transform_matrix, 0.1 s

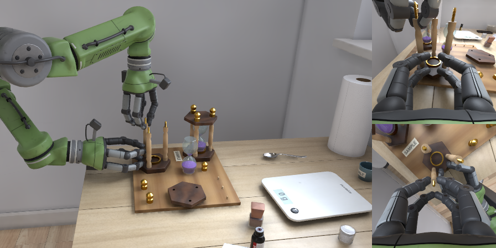R 443 128 127, 0 0 -100, -60 -80 0, 8, tips 18 -12 146, 18 12 146, -18 6 146, -18 -4 146. L 437 85 49, 98 11 -17, 11 -99 1, 13, tips 18 15 146, 18 -15 146, -18 -15 147, -18 15 146. Base. Camera 414 -733 506, 16 90 -41, 99 -16 4
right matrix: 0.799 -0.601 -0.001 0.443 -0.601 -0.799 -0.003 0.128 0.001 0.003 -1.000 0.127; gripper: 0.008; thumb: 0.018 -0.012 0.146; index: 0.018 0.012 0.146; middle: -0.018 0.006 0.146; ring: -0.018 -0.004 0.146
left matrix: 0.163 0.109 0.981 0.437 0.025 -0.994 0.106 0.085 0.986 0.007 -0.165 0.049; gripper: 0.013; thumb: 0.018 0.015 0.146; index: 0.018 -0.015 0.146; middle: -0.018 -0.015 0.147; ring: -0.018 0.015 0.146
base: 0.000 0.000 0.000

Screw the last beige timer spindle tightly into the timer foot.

right matrix: 0.439 -0.898 -0.002 0.451 -0.898 -0.439 -0.003 0.132 0.002 0.003 -1.000 0.127; gripper: 0.000; thumb: 0.018 -0.001 0.141; index: 0.018 -0.003 0.139; middle: -0.018 -0.009 0.138; ring: -0.018 0.012 0.138
left matrix: 0.182 0.112 0.977 0.436 0.027 -0.994 0.109 0.089 0.983 0.006 -0.183 0.039; gripper: 0.014; index: 0.018 -0.015 0.147; middle: -0.018 -0.018 0.148; ring: -0.018 0.014 0.146
